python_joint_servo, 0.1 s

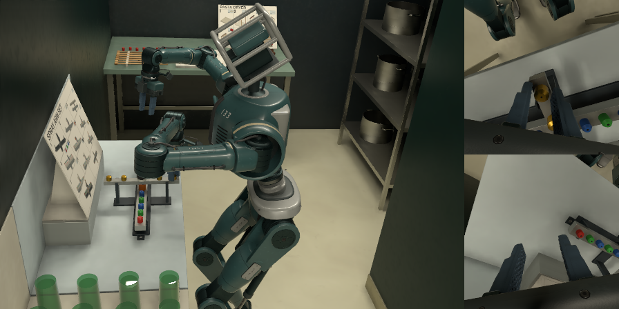R joints 104 75 -86 121 102 -94 4, 382 -301 215, 12 11 -99, -68 73 0, 44. L joints 95 17 -95 125 92 -84 75, 283 9 112, 0 0 -100, 54 84 0, 25. Torso joints 370. Base. Camera 311 1460 1043, -13 -86 -50, -99 12 6
right.servo_j([1.818, 1.314, -1.508, 2.108, 1.772, -1.636, 0.071])
right.gripper.move(0.044)
left.servo_j([1.654, 0.298, -1.658, 2.174, 1.597, -1.473, 1.305])
left.gripper.move(0.025)
torso.move(0.370)
base.move(0.000, 0.000, 0.000)

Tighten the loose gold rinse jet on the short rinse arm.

left.servo_j([1.650, 0.300, -1.654, 2.172, 1.601, -1.476, 1.813])
